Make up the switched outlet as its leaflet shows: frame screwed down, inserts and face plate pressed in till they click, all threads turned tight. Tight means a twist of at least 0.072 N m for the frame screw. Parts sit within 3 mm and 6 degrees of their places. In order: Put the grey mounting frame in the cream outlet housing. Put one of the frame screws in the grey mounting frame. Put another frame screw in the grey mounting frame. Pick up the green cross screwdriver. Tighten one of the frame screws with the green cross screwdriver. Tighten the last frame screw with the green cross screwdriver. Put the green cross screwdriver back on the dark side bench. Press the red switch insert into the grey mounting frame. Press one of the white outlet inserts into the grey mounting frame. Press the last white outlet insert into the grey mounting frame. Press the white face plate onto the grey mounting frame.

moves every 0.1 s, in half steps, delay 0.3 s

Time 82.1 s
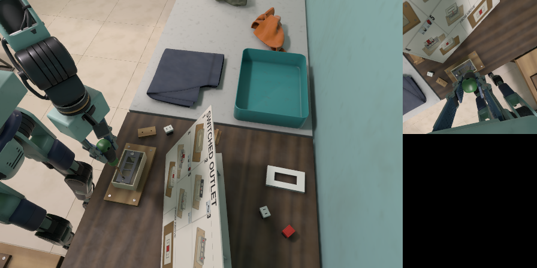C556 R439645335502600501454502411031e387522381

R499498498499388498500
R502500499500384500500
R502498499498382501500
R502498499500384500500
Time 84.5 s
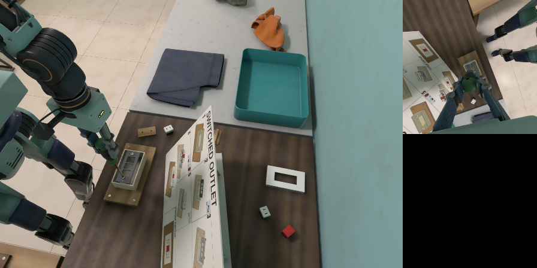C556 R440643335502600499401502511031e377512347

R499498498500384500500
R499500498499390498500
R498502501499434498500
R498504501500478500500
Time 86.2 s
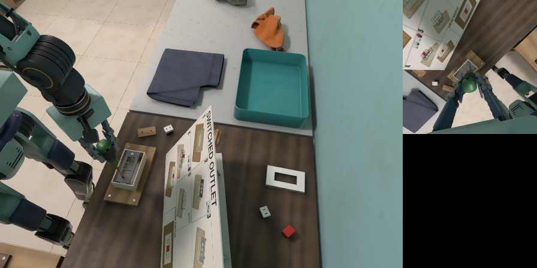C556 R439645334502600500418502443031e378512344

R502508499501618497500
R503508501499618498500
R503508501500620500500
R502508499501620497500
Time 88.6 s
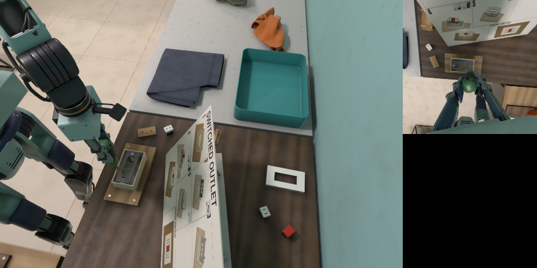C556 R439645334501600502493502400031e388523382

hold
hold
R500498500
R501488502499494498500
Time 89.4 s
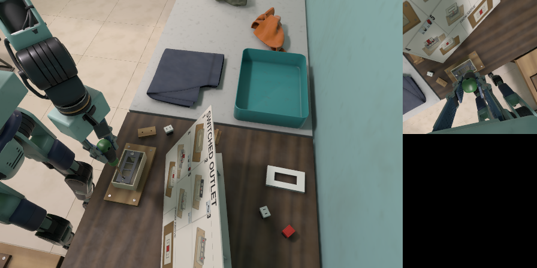C556 R440645335502600501455502411031e388524386

R500500500498398501500
R500500500499398498500
R500498500499396498500
R500498500500406500500
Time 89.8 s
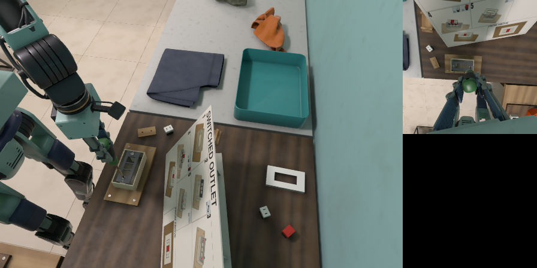C556 R440643334501600502532502405031e385519375

R500500500500442500500
R500500500500482500500
hold
R501500502
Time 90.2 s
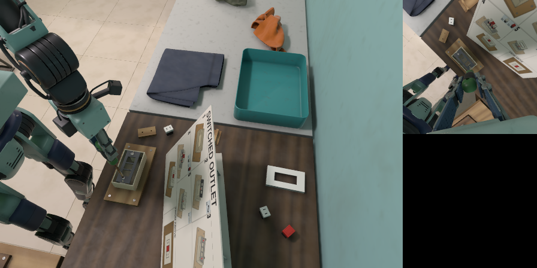C556 R440643334500600501584501446031e383516369

hold
hold
hold
R498502501501498502500
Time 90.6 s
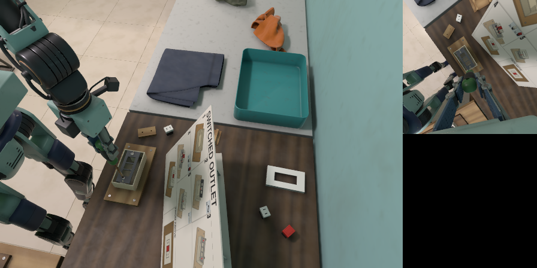C556 R440643334500600501588501453031e383516368

R499502503
R501506502
R500508500
R500510500
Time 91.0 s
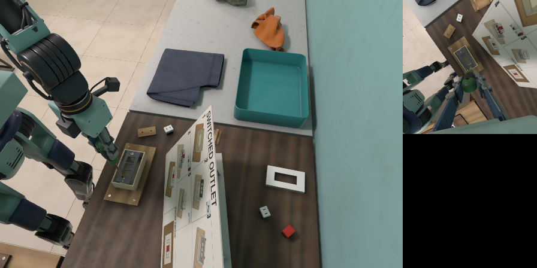C556 R440644334499600502589502454031e384516368

R500510500
hold
hold
R500508500500530500500
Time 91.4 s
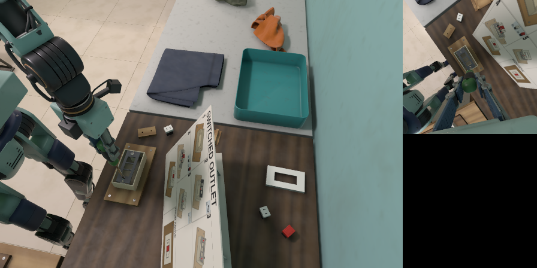C556 R440645335499600502589502454031e385517369

R500506500500560500500
R498508501500570500500e508512529
R498508501500568500500
R499506503500544500500
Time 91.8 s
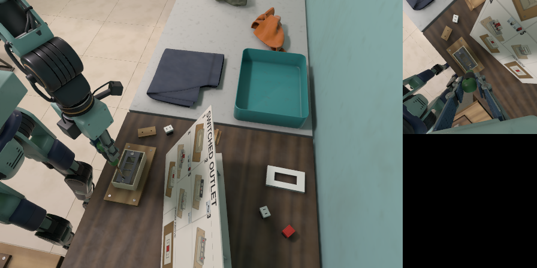C556 R440645335499600502577502436031e386518370

hold
hold
R500504500500494500500
R500502500500488500500
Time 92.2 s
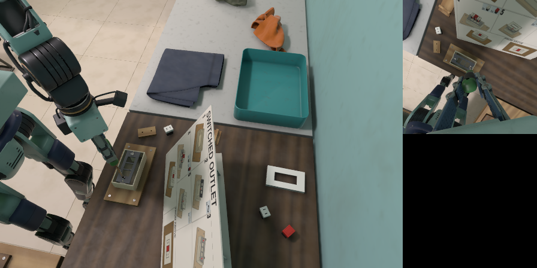C556 R440645335500600502554502416031e386519374

R500496500
R500490500
R500484500500498500500
R500484500
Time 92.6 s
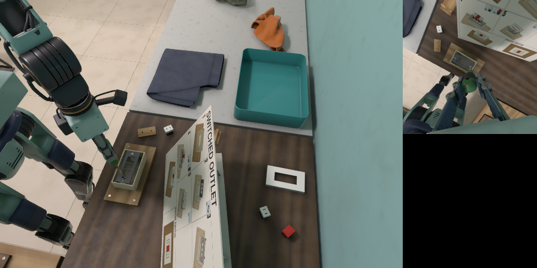C556 R440645335500600502558502419031e386519374

R500490500
hold
hold
hold
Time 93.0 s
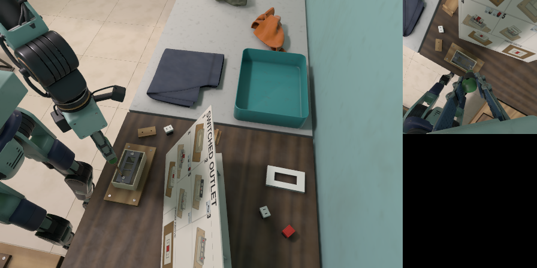C556 R440642335500600502559502419031e384517373

hold
R501494502500490500500
R500490504500476500500
R500492509500446500500
R502496513500418500500
R505496515500402500500
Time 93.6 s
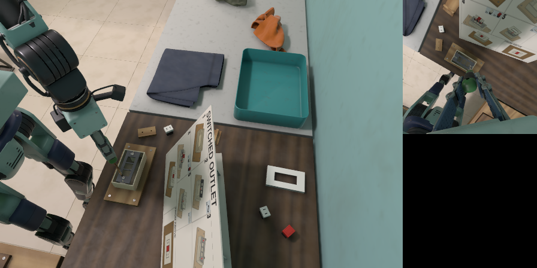C556 R440642335500600502561502421031e383517373

R505498518500392500500
R503498519500386500500
R503500519500386500500
R503500519500386500500
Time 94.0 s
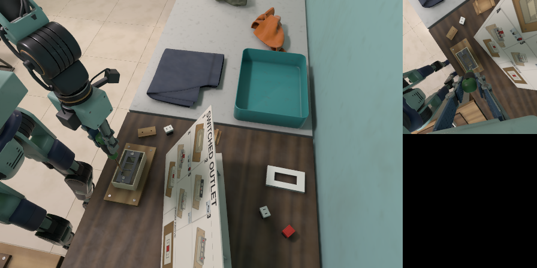C556 R440640337499600501594502466031e381515369

R503500519501388502500
R503500519503390501500
R505498520502388499500
R503498519500386500500e494496492
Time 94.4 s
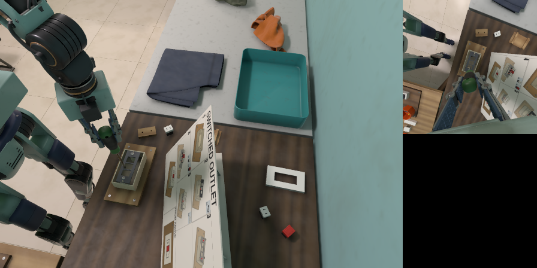C556 R441640341498600499587502550031e379513364

R503500519500388500500e495498496
R504500521500388500500
R503500519500386500500
R502500517502388499500
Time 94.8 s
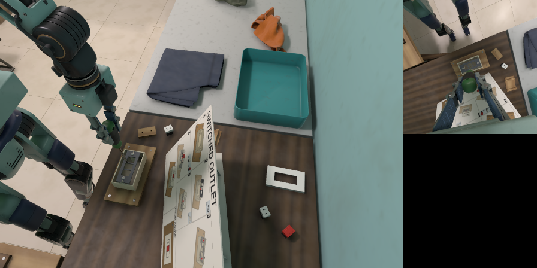C556 R442640346499600499508502600031e378512361

R503500519502388499500
R503500519500386500500
R503500519500388500500
R503498519500386500500
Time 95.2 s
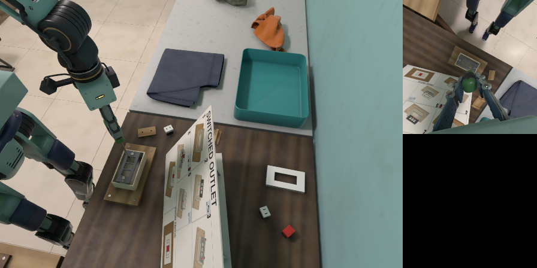C556 R442640350500600499437501578031e377512358

R503500514500386500500
R501504511502390499500
R501506506502396499500
R499506503502412499500
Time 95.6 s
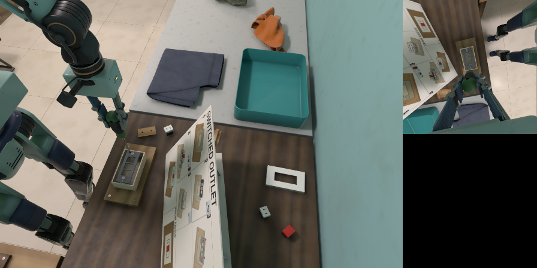C556 R443640354501600499400501491031e377512354

R500506500500428500500
R500506500499450498500
R500504500499470498500
R500500500500486500500
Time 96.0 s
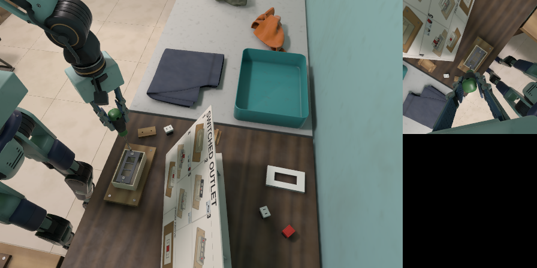C556 R443641356501600501427502431031e378512352

hold
R500500500
hold
hold
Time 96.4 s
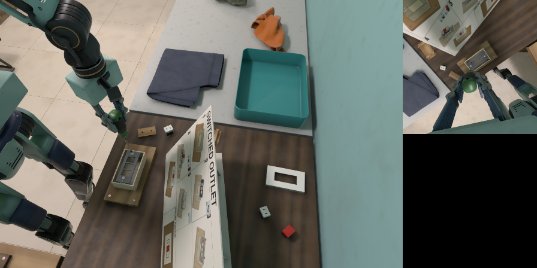C556 R443642356501600501448502415031e378512350

hold
R499500498
R498502496
R501506497
R502510499
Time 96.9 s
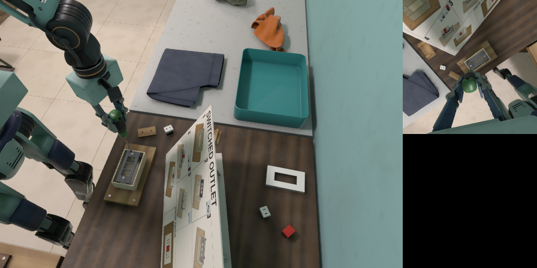C556 R443642356501600501448502415031e378512350

R500510500e506502508
R498510501
R498508501
hold
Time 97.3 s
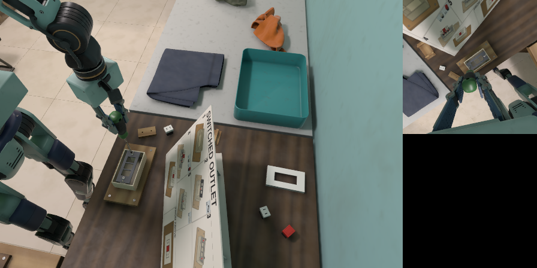C556 R443644355501600501448502415031e379513350

hold
R500508500500548500500
R498508501500596500500
R501508502500612500500
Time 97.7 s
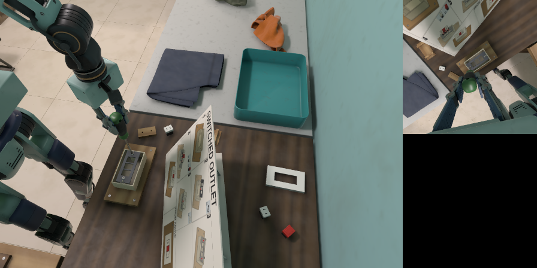C556 R443644355502600501448502415031e380513351

R501508502501612502500
R501508502501614502500
R501508502500612500500
R500508500500612500500
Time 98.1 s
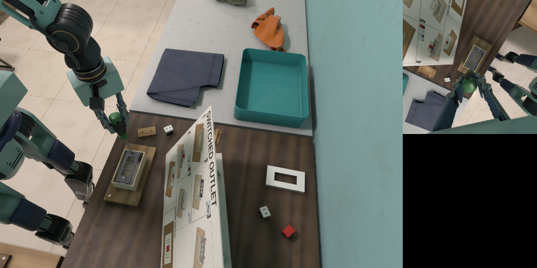C556 R443644355502600500410502456031e379513354

R500508500502614499500e506504529
R500508500500614500500
R501508502500614500500
R501508502500614500500
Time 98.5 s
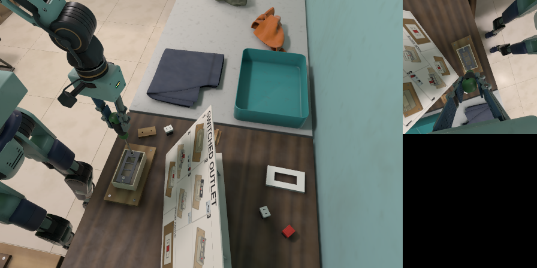C556 R443644355501600498408501539031e380513359

R500508500500614500500
R500508500500614500500
R500508500499614498500
R500508500499614498500
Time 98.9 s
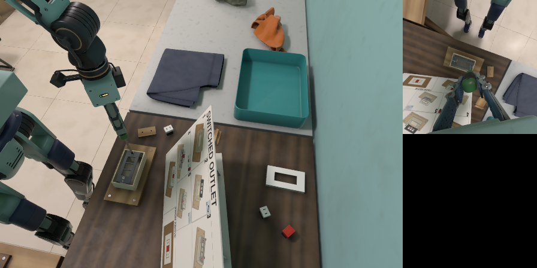C556 R443644355499600498469501595031e381514364

R502508499500614500500e506510533
R502508499500614500500e506512538
R500508500497612499500
R498508501497614499500
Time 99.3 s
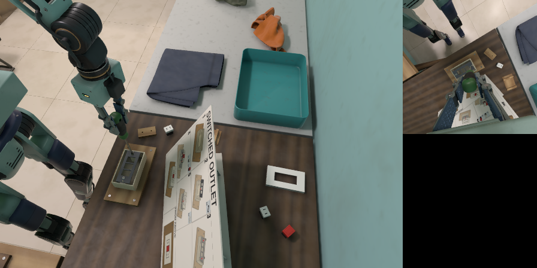C556 R443644355498600499551502586031e381515369

R500508500500614500500
R500508500500614500500
R500508500498612501500
R498508501498614501500e502520548
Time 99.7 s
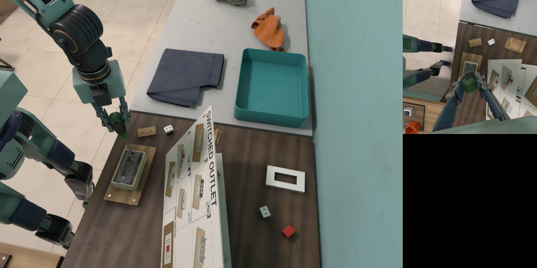C556 R443644355498600501598502517031e382517376

R498508501498612501500e502524553
R499508503498612501500e504526552
R499508503498614501500e504528552
R501508502498614501500e505532554
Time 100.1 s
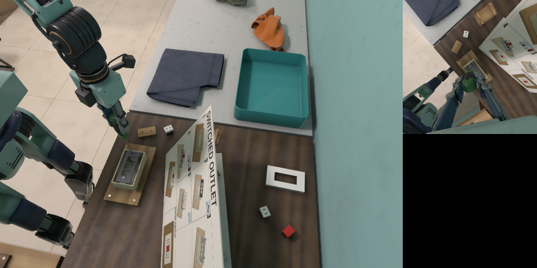C556 R443644355499600503577502436031e382520384

R501508502498604501500e506534551
R500508500498566501500e504524534
R498508501500522500500e503510514
R498508501500504500500e503504505
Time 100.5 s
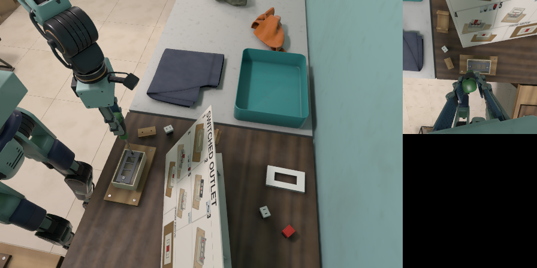C556 R443644355501600502493502400031e383527397

Re501504502
hold
R500506500
R500498500
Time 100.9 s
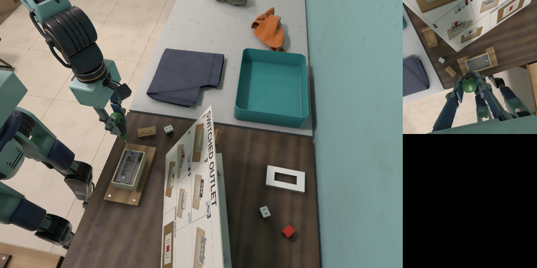C556 R443644355502600502474502403031e383528398

R500490500500492500500
R500488500500452500500
R500492500500406500500
R499498498500388500500
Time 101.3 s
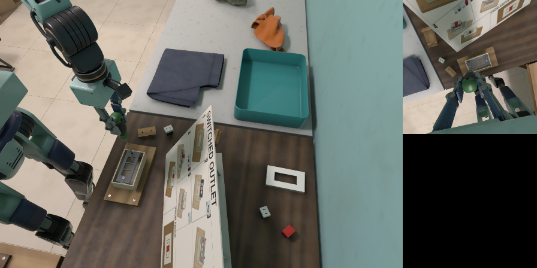C556 R443644355501600501475502403031e382527398

R500498500500384500500
R500498500500382500500
R502500499500384500500
R502500499502386499500
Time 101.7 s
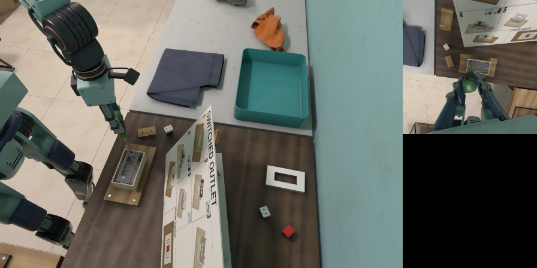C556 R443643355500600502543502410031e381521388

R500498500502384499500e499486467
R500498500499382498500
R501500502499386498500
R500500500500386500500
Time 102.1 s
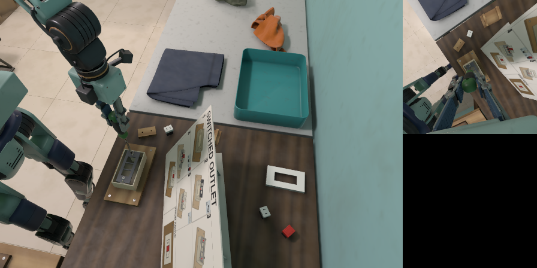C556 R443643355498600502597502477031e381517378

R500500500500384500500
R500500500500382500500
R501500502500384500500
R501500502500384500500
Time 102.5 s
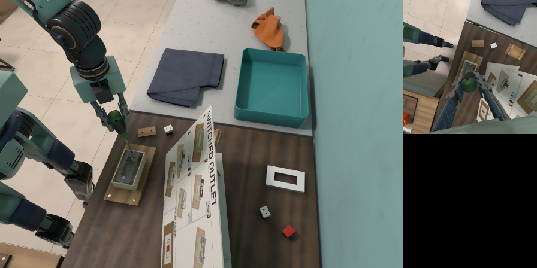C556 R443643355499600500579501562031e380515371

R500498500500382500500
R498498501500384500500
R498500501500386500500e495496485
R500500500499384498500
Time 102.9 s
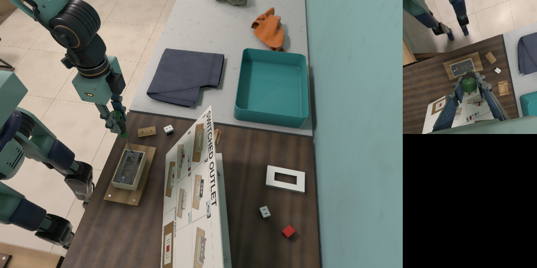C556 R444643355499600499512501599031e380514366

R500500500499382498500
R497500499500384500500
R498500501500386500500
R500500500500384500500
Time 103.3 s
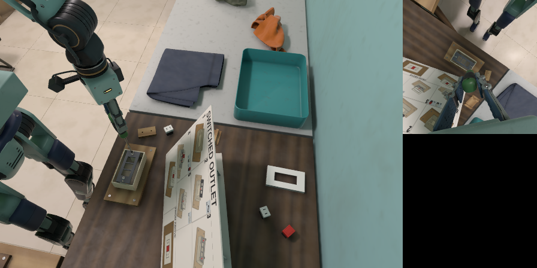C556 R444643355501600499430502571031e379513362

R500498500500382500500
R500498500500382500500
R499500498499384498500
R499500498499384498500
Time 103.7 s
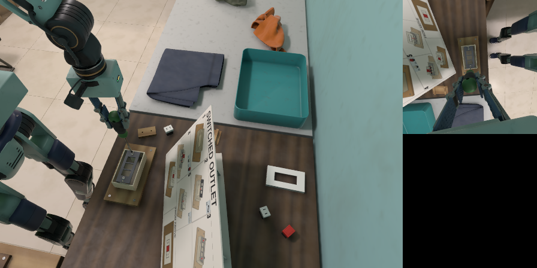C556 R443643355502600500400502490031e378512357

R500500500500392500500e503500487
R500502500500432500500
R500504500500476500500
R499506498
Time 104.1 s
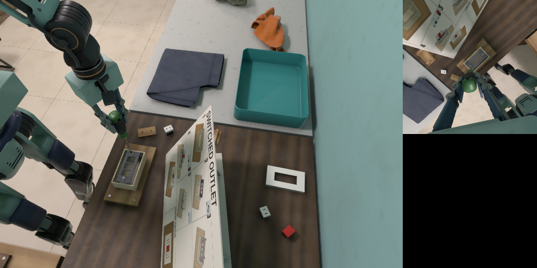C556 R443643355502600501445502416031e378512352

R500508500
R500510500
R500510500
hold
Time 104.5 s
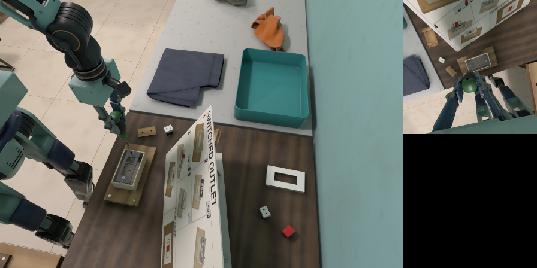C556 R443644355501600501474502403031e379513351

hold
R500508500500550500500
R498508501500600500500
R498508501500616500500
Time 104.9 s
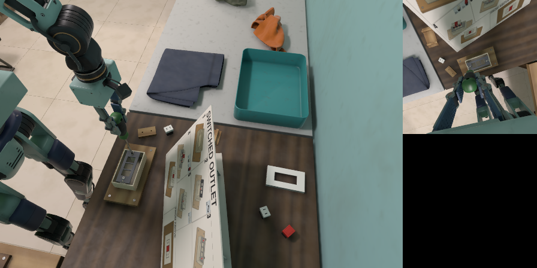C556 R443644355502600501474502404031e380513351

R501508502501618502500
R501508502501618502500
R501508502500620500500
R501508502500618500500e505504531
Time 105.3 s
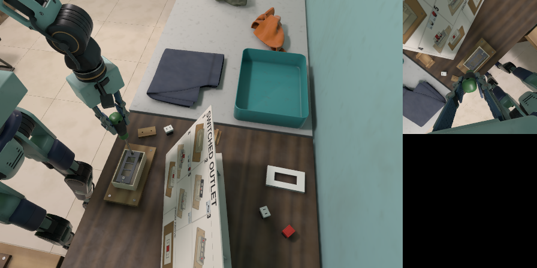C556 R443644355502600500418502443031e380513355

R500508500502620499500e506506530
R501508502500620500500e506506529
R501508502500620500500e506506526
R500508500502618499500e507506528
